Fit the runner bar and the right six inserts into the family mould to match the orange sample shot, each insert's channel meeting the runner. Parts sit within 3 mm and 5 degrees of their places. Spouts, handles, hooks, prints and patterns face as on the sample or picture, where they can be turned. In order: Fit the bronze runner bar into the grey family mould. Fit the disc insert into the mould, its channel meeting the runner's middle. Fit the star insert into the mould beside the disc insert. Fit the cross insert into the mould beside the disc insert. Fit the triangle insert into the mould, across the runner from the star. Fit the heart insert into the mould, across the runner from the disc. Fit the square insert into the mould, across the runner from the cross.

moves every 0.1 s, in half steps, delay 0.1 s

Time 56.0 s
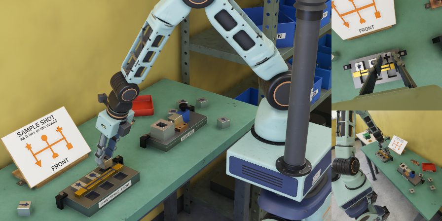C529 R450728596470593523562501578033e521591571

R500500500
hold
hold
hold
R503498497
R505500494
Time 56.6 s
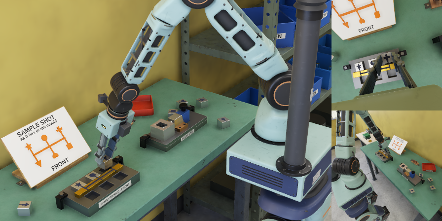C529 R450728596470593523562501578033e521591571

R508504494500498500500
R507506495
R504506495
R503506497
R501508498
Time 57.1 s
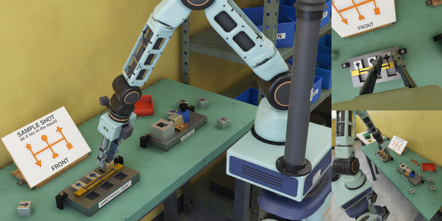C529 R452730595470593522562501579033e520592569

R501508498
R501508498
R503510500
R501512498
R501510498
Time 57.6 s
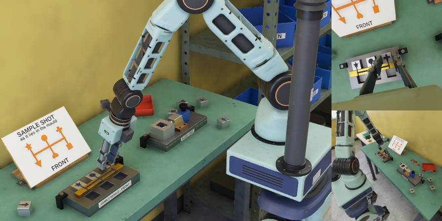C529 R452733595470593523562501579033e518594567

R501508498
R501510498
R501508498
hold
hold
R501502498
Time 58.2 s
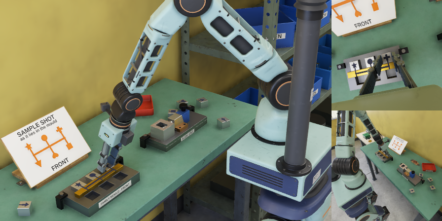C529 R452734595470593523562501579033e517595567

R501500498498500499517
hold
hold
hold
hold
hold
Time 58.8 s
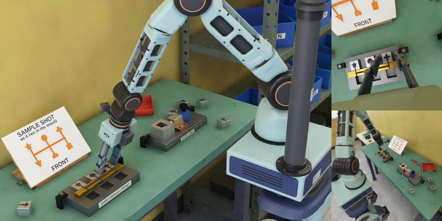C529 R452734594470593522562501579050e517595568

R500488500
R502472504
R515456523498494496500
R530448549495486493500
R547454581492482491500e561464611
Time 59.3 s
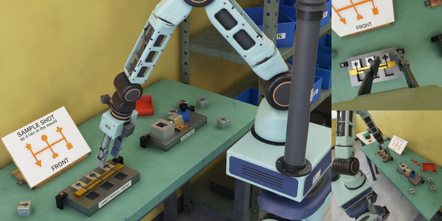C529 R455726600472594520558501581050e525588578

R560466600490478487500e561476608
R563478605490474484500e552488593
R563486602490472481500e544500584
R563488605491472479500
R563488608493470481500
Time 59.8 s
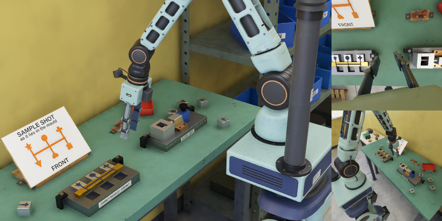C529 R472719628484599506537501593050e539586603

R560490605493470481500
R563490605494470479500
R563490605498470477500
R562490604500468479500
R562492604501468477500
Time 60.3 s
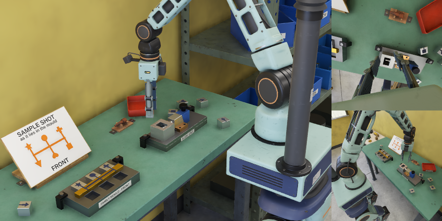C529 R491716660505600499506501600050e544591619

R561492601501470477500
R558490599502470478500
R563490602502470478500
R563492602505472478500
R561492601507472480500
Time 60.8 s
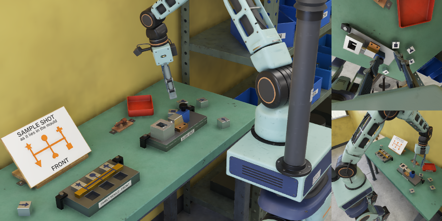C529 R508713688525597505478501598050e544600630

R563494600508472481500
R564500598507474482500
R563520590507476482500
R559542576507478485500
R550560550506484490500
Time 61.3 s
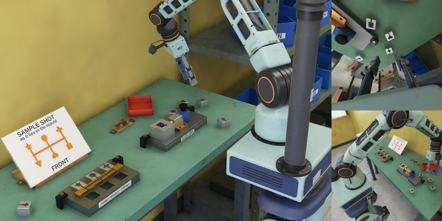C529 R523717710536592516458501591050e544609639

R535566524505492497500
R521554510504496498500
R509532505
R503514500
R501504498
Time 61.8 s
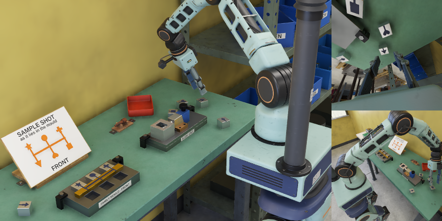C529 R529729714538590519455500589050e543614642

R500500500
hold
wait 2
R500506497
R500514494
R501526493499500502500e504510508
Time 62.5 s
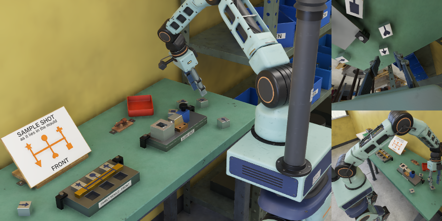C529 R529730713538591519455500589050e543614642

R504534495e503514513
R508534499e499514510
R509526502e499512507
R509518502e500510506
R503510503e502506504
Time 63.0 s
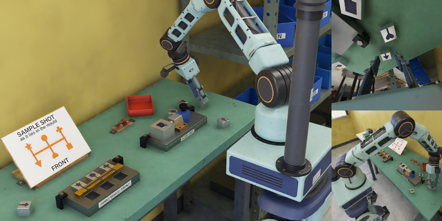C529 R531738713537591519455500589050e543618645

R502504501
hold
hold
R500500500500500500472
hold
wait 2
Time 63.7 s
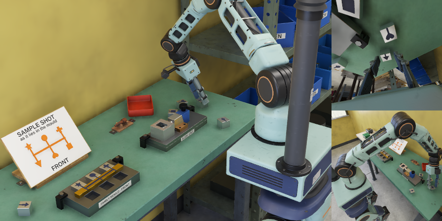C529 R531739713537591519455500589050e543618645

hold
hold
hold
hold
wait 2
R500486500
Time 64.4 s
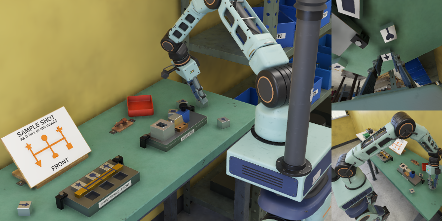C529 R531739713537591519455500589033e543618645

R500468500500502500500
R497440495500506500500
R490416487500510500500
R477402465501514498500
R464406441501516498500
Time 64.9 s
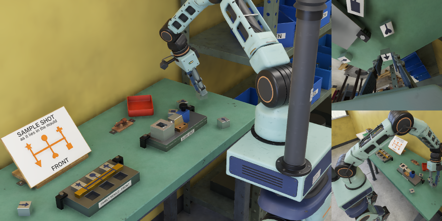C529 R530724711538591517460500592033e545608639

R450428419498518499500
R445452407498520499500
R440474397500520500500
R437488392500520500500
R435494391498522499500
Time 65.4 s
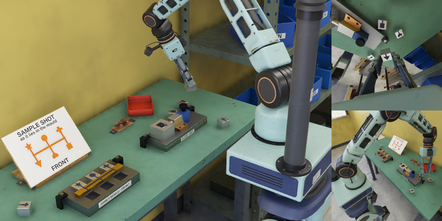C529 R513709683540591510478499598033e539599626

R437498395498522499500
R437500392500524500500
R440498395500524500500
R438498396497522500500
R437500392497524500500e474504478
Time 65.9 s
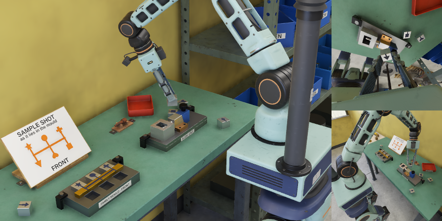C529 R496709654542591500500500600033e531598617

R438500396500524500500
R438500396500522500500
R438498393500522500500
R438498396500524500500
R440500397499524502500
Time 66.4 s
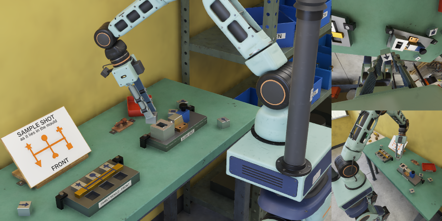C529 R481709627541591492520499598033e522600609

R438500393499522502500
R438498393500522500500
R437498392500522500500
R438500393499522502500
R440502397499520502500
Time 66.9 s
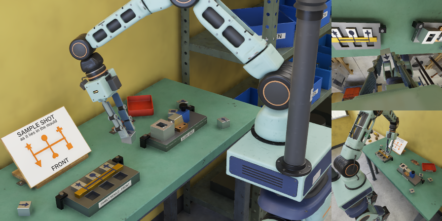C529 R462709595538591483542500591033e513604599

R437504395499520502500
R438514396500520500500
R443532400499518502500
R448548409499518502500
R465562439499514502500
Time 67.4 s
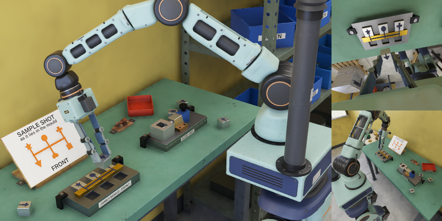C529 R446716566534591476558500582033e502615588

R480564470500510503500
R492550491499506502500
R500530500
R500514503500502500500
R502504501
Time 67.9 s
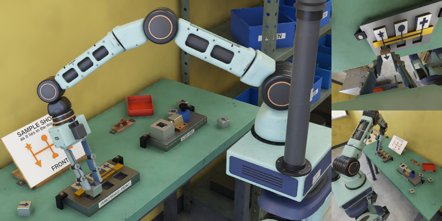C529 R444728562533591474562500578033e498622587

hold
hold
hold
R497500503
R496502505
R495504506
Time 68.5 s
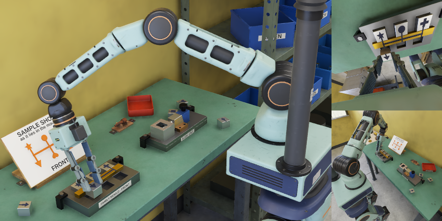C529 R443728563533591474562500578033e497623587

R495504506
R495504506
R495506506
R496508505
R499508502
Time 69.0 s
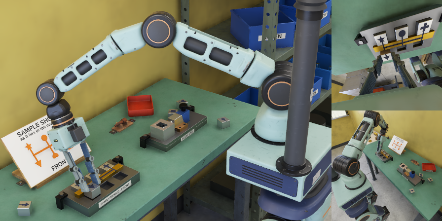C529 R442731564533591474562500578033e496625588

R500508500
R500508500
R500508500
R500508500
R500510500
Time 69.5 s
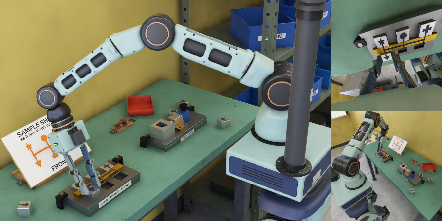C529 R442733564533591474562500578033e496627588

R500510500
R500508500
R500508500
R500510500
hold
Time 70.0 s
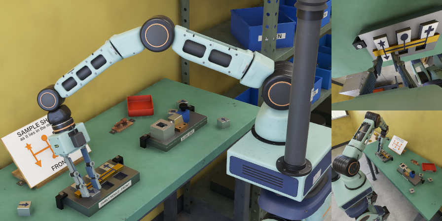C529 R442734564532591474562501578033e495628588

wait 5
R500514500
R500518500
R500520500
hold
hold
hold
R500522500500500500517
hold
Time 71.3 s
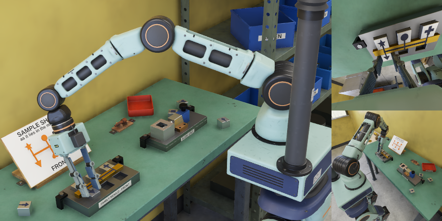C529 R442734564532591474562501578033e495628588

hold
hold
hold
R503512500500500500497
hold
